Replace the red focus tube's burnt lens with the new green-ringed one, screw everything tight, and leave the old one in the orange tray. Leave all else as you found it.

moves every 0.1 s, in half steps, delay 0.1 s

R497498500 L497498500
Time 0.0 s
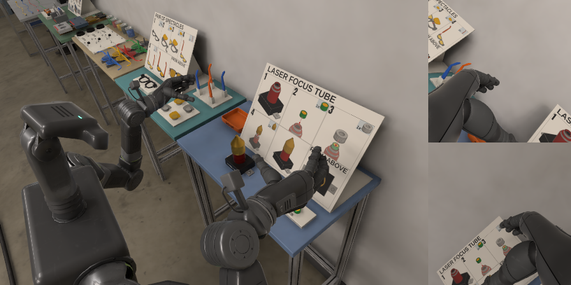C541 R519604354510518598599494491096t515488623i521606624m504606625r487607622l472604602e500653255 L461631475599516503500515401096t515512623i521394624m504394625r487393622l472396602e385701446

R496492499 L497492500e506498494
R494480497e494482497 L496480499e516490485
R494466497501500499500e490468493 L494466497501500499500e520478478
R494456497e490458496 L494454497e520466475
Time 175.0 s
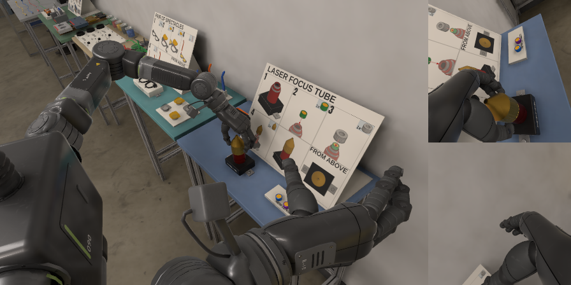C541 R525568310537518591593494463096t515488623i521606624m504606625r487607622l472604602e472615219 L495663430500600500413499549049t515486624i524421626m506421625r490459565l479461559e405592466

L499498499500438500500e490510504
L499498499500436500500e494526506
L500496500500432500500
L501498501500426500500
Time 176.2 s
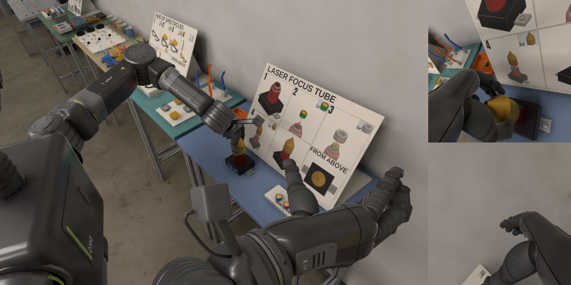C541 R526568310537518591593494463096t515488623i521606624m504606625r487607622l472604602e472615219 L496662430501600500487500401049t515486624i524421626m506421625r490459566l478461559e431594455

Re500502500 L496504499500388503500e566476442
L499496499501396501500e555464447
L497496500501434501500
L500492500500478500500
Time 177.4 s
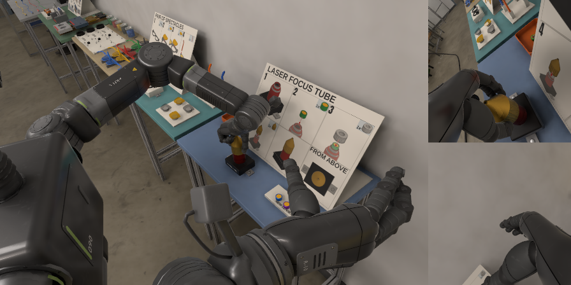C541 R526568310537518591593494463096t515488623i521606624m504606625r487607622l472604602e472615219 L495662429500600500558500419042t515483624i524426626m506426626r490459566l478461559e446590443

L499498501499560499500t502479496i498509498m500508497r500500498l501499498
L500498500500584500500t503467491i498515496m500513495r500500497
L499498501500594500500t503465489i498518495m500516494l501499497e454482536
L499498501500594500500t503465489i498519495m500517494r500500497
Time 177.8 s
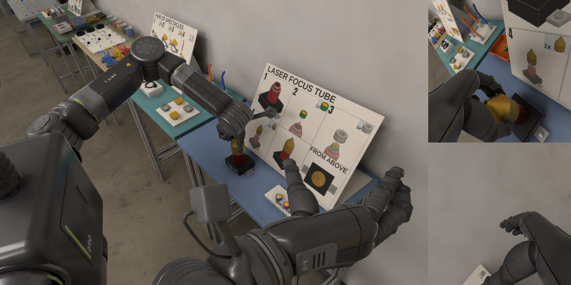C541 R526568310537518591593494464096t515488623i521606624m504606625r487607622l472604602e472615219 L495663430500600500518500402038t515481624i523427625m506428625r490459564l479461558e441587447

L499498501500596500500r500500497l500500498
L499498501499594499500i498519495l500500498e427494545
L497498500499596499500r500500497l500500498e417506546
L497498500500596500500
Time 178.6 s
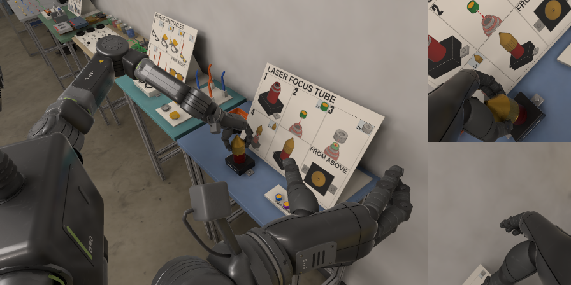C541 R526568310537518591593494463096t515488623i521606624m504606625r487607622l472604602e472615219 L495663430499600501403499476037t515480624i524427625m506429625r490459558l478459553e410588464

L494498500500570500500
L496498501499564501500
L497498500499560501500
L496498501497560500500e501528504
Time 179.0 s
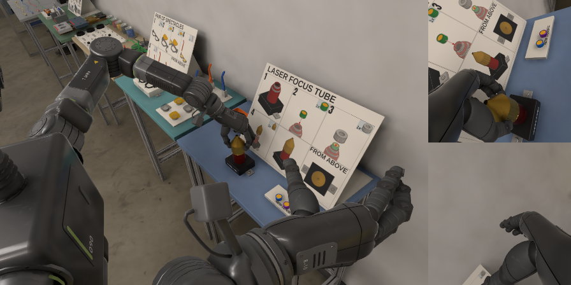C541 R526568310537518591593494463096t515488623i521606624m504606625r487607622l472604602e472615219 L495663430500600501404499527037t515480624i524427625m506428625r490458556l478459551e404589465

L496498501499564501500
L496498501499566501500
L496498501499562501500
L496496501499556501500
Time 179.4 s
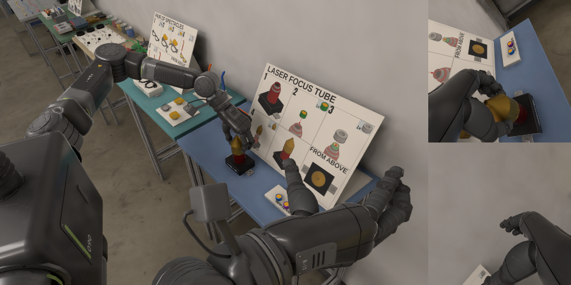C541 R526568310537518591593494463096t515488623i521606624m504606625r487607622l472604602e471615219 L496663430500600501427499569037t515479624i524427625m506428625r490458556l478459551e406594466

L496496501499550501500
L496498501499544501500
L496496501499538501500
L496496501499532501500
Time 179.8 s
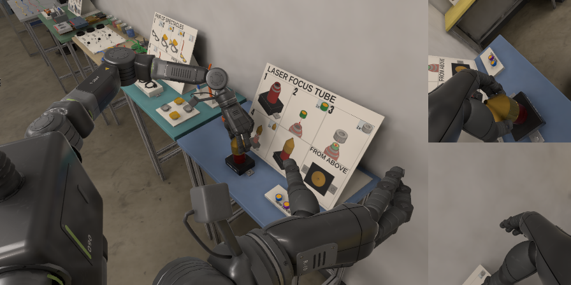C541 R526568310537518591593494463096t515488623i521606624m504606625r487607622l472604602e471615219 L496663429501600501456500590037t515479624i524427625m506428625r490458556l478459551e412597464

L496498501499530501500
L496496501500528503500
L496496501500528503500
L496498501500528503500e527496488
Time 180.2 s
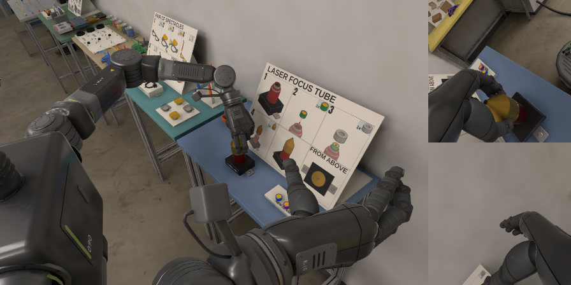C541 R526568310537518591593494463096t515488623i521606624m504606625r487607622l472604602e471615219 L496663429501600501477499597037t516479624i524427625m506428625r490458556l478459551e417599462

L496496501499528501500
L496496501500528503500
L494498503500528503500
L494496503500528503500t499467489i498521495r500499500
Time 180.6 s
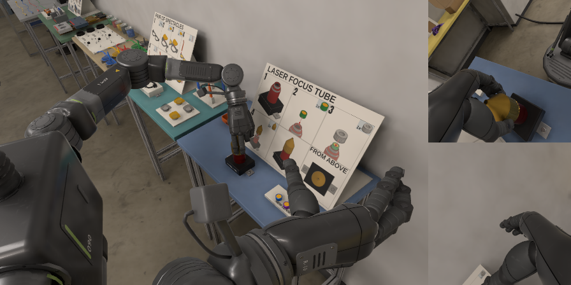C541 R526568310537518591593494463096t515488623i521606624m504606625r487607622l472604602e471614219 L496663429501600501497499600037t517479624i524427625m505428625r490458556l478459551e423598460

L494496503499530501500
L494498503499530501500
L494498500500528503500
L493498501500526503500
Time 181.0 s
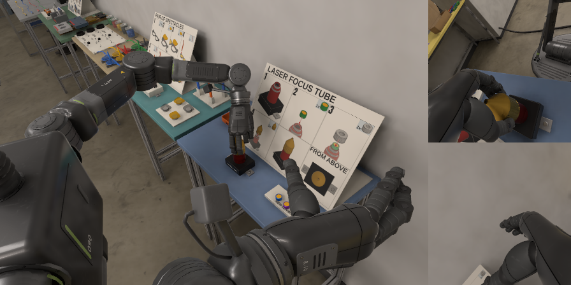C541 R526568310537518591593494463096t515488623i521606624m504606625r487607622l472604602e471614219 L496663429502600500515500599036t519479624i525427626m505428625r490457556l478459551e428600457

L493498501500522503500t494467489i497521494
L496498501500496500500
L496498501t490467489
hold
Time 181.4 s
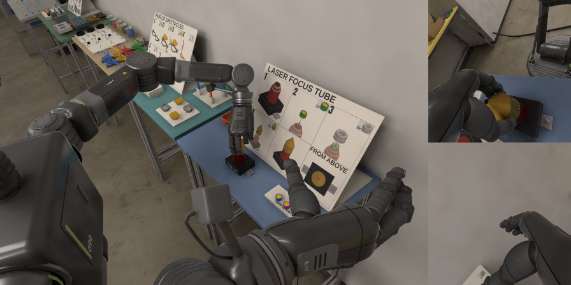C541 R526568310537518591593494464096t515488623i521606624m504606625r487607622l472604602e471614219 L496663429502600500521499598036t521479624i525427626m504429625r490457556l478459551e430600456

hold
Lt491467488
L499498501500500500500
Lt489467488i497520494
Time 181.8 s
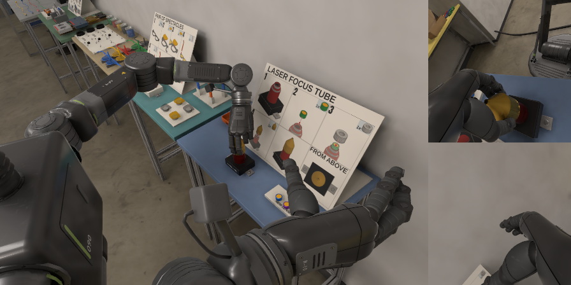C541 R526568310537518591593494463096t515488623i521606624m504606625r487607622l472604602e471614219 L496663429502600500521499598036t520479624i525427626m504429625r490457556l478459551e429600457

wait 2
Lt491472491i498518496m501515495
Lt495488498i499508499m501506498
L497498500500504503500t500501500i500499500m500499500
Lt500501500
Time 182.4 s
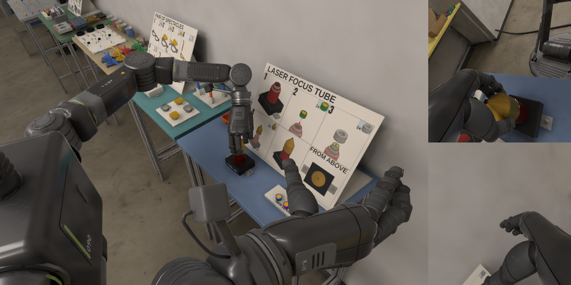C541 R525568310537518591593494463096t515488623i521606624m504606625r487607622l472604602e471614219 L496663429503600500520499598036t520479624i525426626m504429625r490457556l478459551e429600457

L497498500500504503500t500501500i500499500m500498500
Lt500502500i500499500m500498500
Lt499505500i500496500m500496500
Lt497510500i499490500m501490500r500502504l500501501
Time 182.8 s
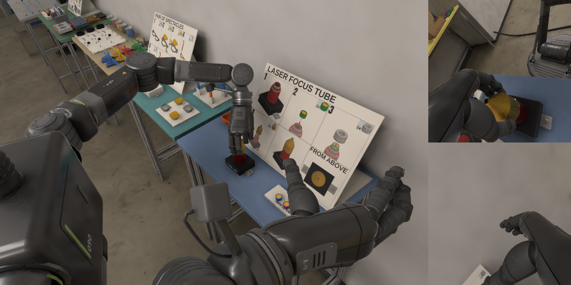C541 R526568310537518591593494463096t515488623i521606624m504606625r487607622l472604602e471614219 L496663430502600501522499597041t520481624i525424626m504426626r490457556l478459551e430600456

Lt497513500i499486500m502486500r500501504l501502505
Lt497513500i499487500m502486500r500502507
Lt498508500i499494500
Lt498504500r500501505l500499503
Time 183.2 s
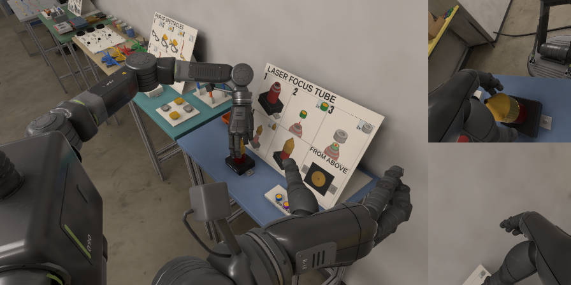C541 R526568310537518591593494463096t515488623i521606624m504606625r487607622l472604602e471614219 L496663430502600500522499597068t517494625i524410626m506412626r490459561l479461555e430600456

Lr500500502l500500503
Lr500500502
hold
Ll500500501
L497496500
L497492500
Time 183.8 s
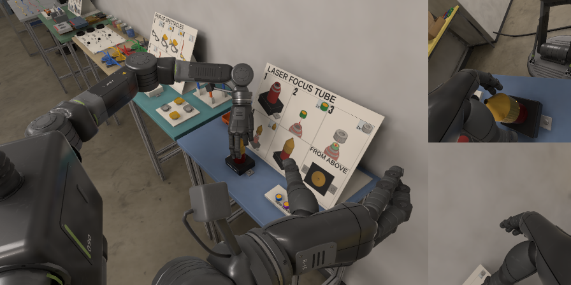C541 R526568310537518591593494463096t515488623i521606624m504606625r487607622l472604602e471614219 L496663429501600500522499597075t515498625i524408626m506408626r490460566l479461559e430600456

L497486500
L499472499500492500500
L499456499499480501500
L496438501497464500500
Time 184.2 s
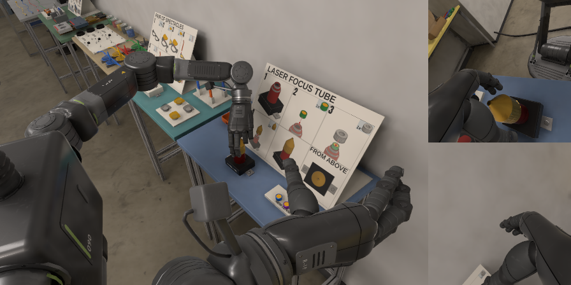C541 R526568310537518591593494463096t515488623i521606624m504606625r487607622l472604602e471614219 L496660429501600501520499598075t515498625i524408626m506408626r490460566l478461559e429599457

L493424501494448500500e446468527
L483426505486440494500
L472436508476438487500
L459450512467442477500
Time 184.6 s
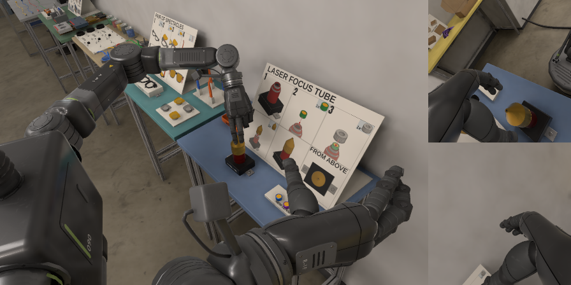C541 R526568310537518591593494464096t515488623i521606624m504606625r487607622l472604602e471614219 L495645430503600496485504599075t515498625i524408626m506408626r490460566l478461559e417594462

L449460513460446469500
L442468514455446465500
L440470513457448464500
L455478510467458471500
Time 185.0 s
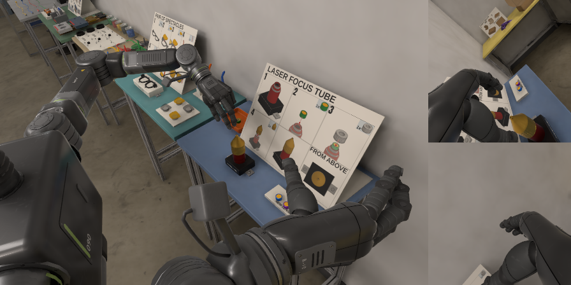C541 R525568310537518591593494464096t515488623i521606624m504606625r487607622l472604602e471614219 L487637431525594478454532583075t515498625i524408626m506408626r490460566l478461559e385598468

L470486506478472480500
L480490502482480484500
Re501500501 L483490502483482486500e451514486
Re501498501 L482492504485482487500e451532483
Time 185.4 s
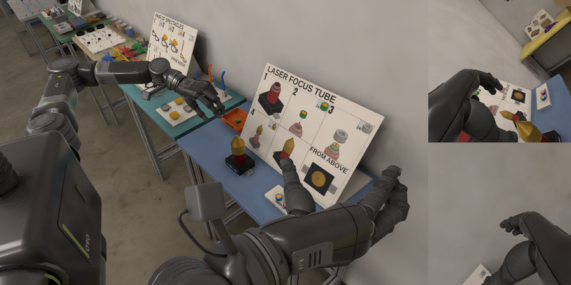C541 R525568310537518591593494463096t515488623i521606624m504606625r487607622l472604602e471614219 L478632433553579469443560556075t515498625i524408626m506408626r490460566l478461559e365599465

L474488505482478484500e438556473
L465484504474468478500e423582457
L465484501472468477500e425594448
L475488499479478484500e450582454
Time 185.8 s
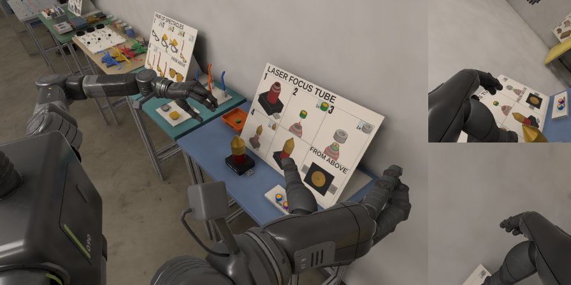C541 R525568310537518591593494464096t515488623i521606624m504606625r487607622l472604602e471614219 L473629434568567469443574535075t515498625i524408626m506408626r490460566l478461559e352611458

L489492500489488491500
L499496501496494496500
L503500500
hold
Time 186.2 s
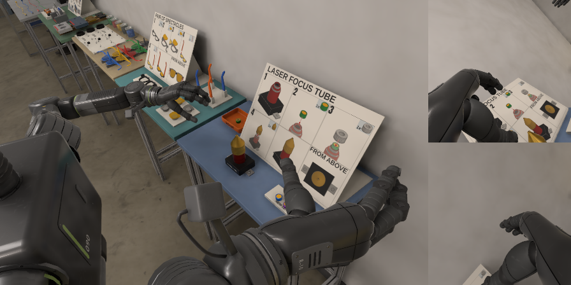C541 R525568310537518591593494463096t515488623i521606624m504606625r487607622l472604602e471614219 L470627434577557471447582521075t515498625i524408626m506408626r490460566l478461559e345623451

hold
hold
hold
L503500500
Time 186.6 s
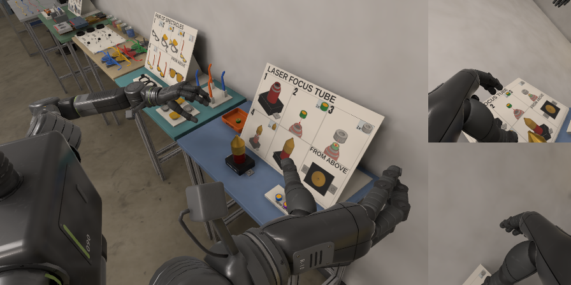C541 R525568310537518591593494463096t515488623i521606624m504606625r487607622l472604602e471614219 L470627434577557472447582521075t515498625i524408626m506408626r490460566l478461559e345623451

hold
hold
hold
hold
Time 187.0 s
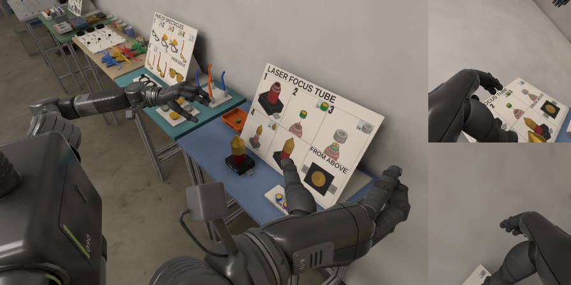C541 R525568310537518591593494463096t515488623i521606624m504606625r487607622l472604602e471614219 L470627434577557472447582521075t515498625i524408626m506408626r490460566l478461559e345623451

done
